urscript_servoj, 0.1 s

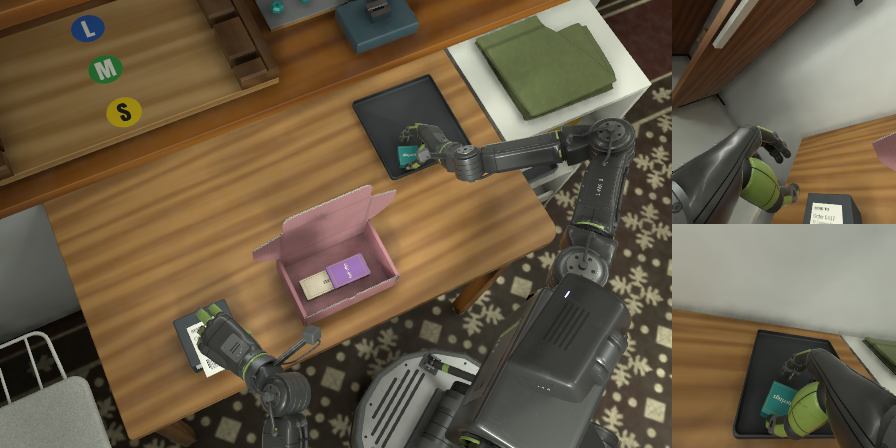R joints 80 83 -104 116 -155 55 -59, 475 -433 34, 37 18 -91, 60 -79 9, 56, tips 15 12 125, 24 83 125, 6 83 125, -10 40 65, -21 39 58. L joints 86 61 -70 118 46 -60 63, 560 201 280, 46 -19 -87, -88 5 -48, 36, tips 15 -21 124, 24 -72 125, 6 -73 125, -10 -40 66, -21 -39 59. Torso joints 386. Base. Camera 290 386 1526, 14 -35 -93, -85 -52 6
servoj([1.3882, 1.4561, -1.8197, 2.0190, -2.7044, 0.9586, -1.0241]) # right
rq_move(106) # right
set_thumb([0.015, 0.012, 0.125]) # right
set_index([0.024, 0.083, 0.125]) # right
set_middle([0.006, 0.083, 0.125]) # right
set_ring([-0.010, 0.040, 0.065]) # right
set_little([-0.021, 0.039, 0.058]) # right
servoj([1.4944, 1.0606, -1.2193, 2.0615, 0.8042, -1.0444, 1.1004]) # left
rq_move(158) # left
set_thumb([0.015, -0.021, 0.124]) # left
set_index([0.024, -0.072, 0.125]) # left
set_middle([0.006, -0.073, 0.125]) # left
set_ring([-0.010, -0.040, 0.066]) # left
set_little([-0.021, -0.039, 0.059]) # left
set_torso([0.386])
set_base([0.000, 0.000, 0.0000])

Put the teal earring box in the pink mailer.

servoj([1.3840, 1.4529, -1.8174, 2.0048, -2.7005, 0.9483, -1.0296]) # right
rq_move(91) # right
set_thumb([0.015, 0.008, 0.125]) # right
set_index([0.024, 0.085, 0.126]) # right
set_middle([0.006, 0.086, 0.125]) # right
set_ring([-0.010, 0.040, 0.066]) # right
set_little([-0.021, 0.039, 0.059]) # right
servoj([1.4951, 1.0602, -1.2193, 2.0605, 0.8055, -1.0450, 1.0997]) # left
rq_move(160) # left
set_thumb([0.015, -0.022, 0.124]) # left
set_index([0.024, -0.073, 0.125]) # left
set_base([0.000, 0.000, 0.0002])
